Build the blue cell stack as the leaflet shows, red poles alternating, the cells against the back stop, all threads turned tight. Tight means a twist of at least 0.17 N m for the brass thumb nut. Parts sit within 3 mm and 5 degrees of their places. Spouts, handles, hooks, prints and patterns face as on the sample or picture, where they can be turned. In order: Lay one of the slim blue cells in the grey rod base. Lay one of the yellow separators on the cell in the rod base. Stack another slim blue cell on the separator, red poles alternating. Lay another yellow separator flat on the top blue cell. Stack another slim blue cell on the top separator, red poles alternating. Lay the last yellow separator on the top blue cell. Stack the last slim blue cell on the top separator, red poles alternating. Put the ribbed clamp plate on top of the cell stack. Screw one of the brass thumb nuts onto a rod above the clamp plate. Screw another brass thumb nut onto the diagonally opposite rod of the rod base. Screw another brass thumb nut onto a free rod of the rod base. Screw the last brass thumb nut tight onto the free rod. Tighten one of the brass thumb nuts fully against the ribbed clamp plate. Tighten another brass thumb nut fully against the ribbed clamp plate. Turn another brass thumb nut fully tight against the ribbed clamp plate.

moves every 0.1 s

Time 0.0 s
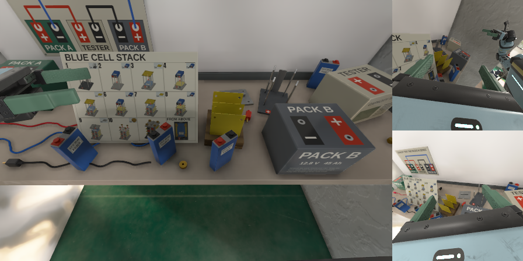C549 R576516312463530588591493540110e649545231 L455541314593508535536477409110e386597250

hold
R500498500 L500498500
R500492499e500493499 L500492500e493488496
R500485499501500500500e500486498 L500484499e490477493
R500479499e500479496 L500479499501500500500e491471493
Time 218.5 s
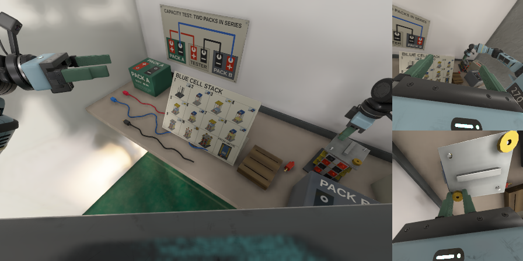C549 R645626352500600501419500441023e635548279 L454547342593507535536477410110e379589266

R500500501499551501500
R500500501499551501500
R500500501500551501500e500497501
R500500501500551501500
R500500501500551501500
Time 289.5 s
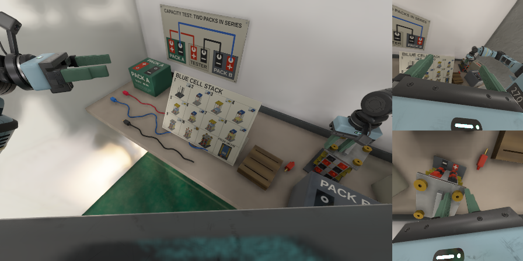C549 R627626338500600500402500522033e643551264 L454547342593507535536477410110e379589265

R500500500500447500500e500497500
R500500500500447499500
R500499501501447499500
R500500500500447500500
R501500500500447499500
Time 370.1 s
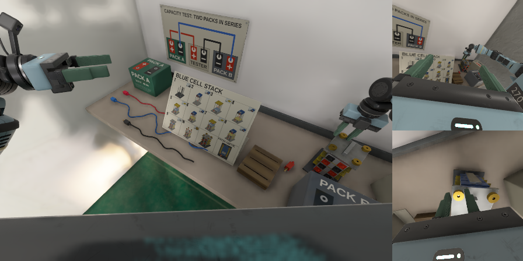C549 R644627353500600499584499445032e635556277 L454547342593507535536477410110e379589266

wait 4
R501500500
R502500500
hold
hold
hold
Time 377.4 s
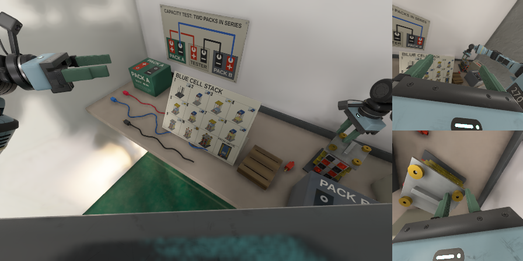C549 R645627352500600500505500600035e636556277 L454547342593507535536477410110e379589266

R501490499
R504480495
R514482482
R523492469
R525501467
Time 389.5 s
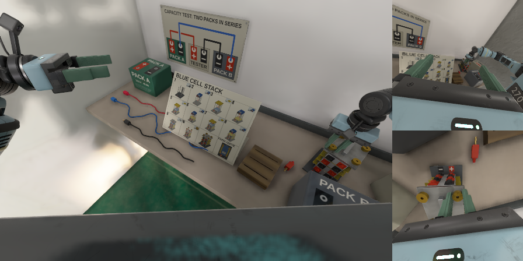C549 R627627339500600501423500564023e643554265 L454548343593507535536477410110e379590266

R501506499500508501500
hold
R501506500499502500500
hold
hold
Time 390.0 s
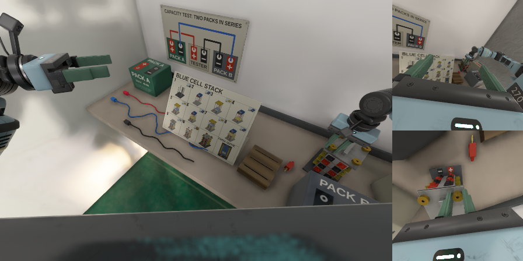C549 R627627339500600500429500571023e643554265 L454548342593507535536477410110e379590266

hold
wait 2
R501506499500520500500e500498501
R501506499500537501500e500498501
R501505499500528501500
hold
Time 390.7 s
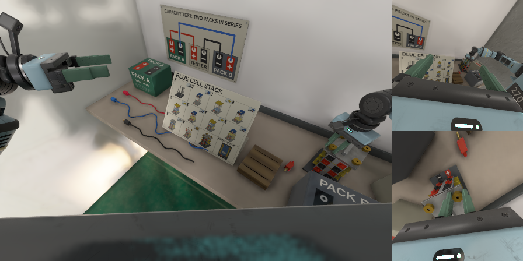C549 R627627339500600501456499590022e643553265 L454547342593507535536477410110e379589266

R501505499500505500500
hold
hold
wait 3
R501505499500523501500
R501505499500540501500
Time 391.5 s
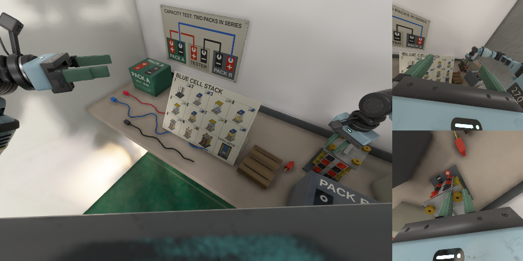C549 R627627339500600501468499595023e643553264 L454548342593507535536477410110e379590266

R501504499499531501490
R501504499499513500490
R501504499500505500490
hold
hold
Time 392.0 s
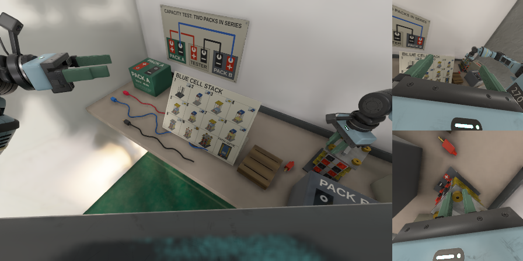C549 R627628339500600500494500600023e642554265 L454547342593507535536477410110e379589266

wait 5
R500502499
R500501499500500500512
R500500499
hold
hold
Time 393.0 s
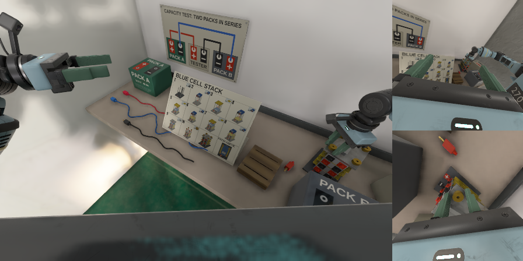C549 R627627338500600500495500600035e642553264 L454547342593507535536477410110e379589266

hold
hold
R500489500
R500476499500500500535
R500464495
R500458490
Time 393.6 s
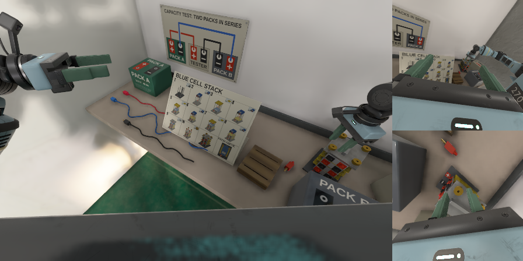C549 R627618337500600501495499600050e644551262 L454547342593507535536477410110e379589266

R500453487
R501453486
R500462488
R500474491
R500487495
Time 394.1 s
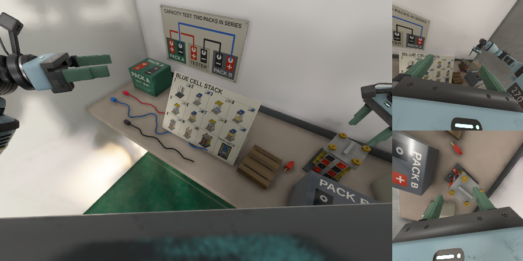C549 R627596331501600501495499600070e646547255 L454547342593507535536477410110e379590266

R500496499500500501500
hold
hold
hold
hold
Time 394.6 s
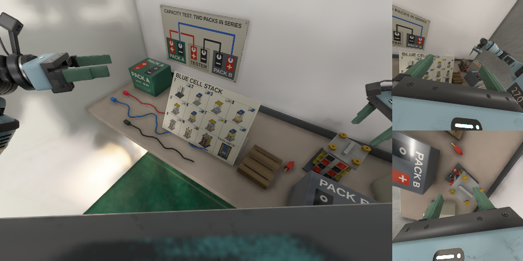C549 R627595331500600501495499600070e646546255 L454547342593507535536477410110e379589266

hold
hold
hold
hold
hold
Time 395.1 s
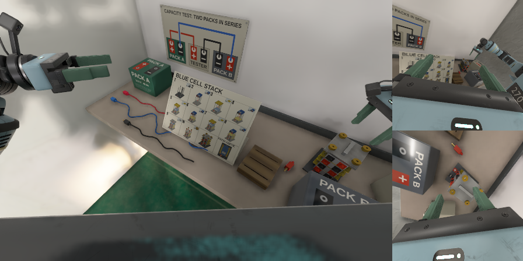C549 R627595331500600501495499600070e646546255 L454547342593507535536477410110e379589266

done
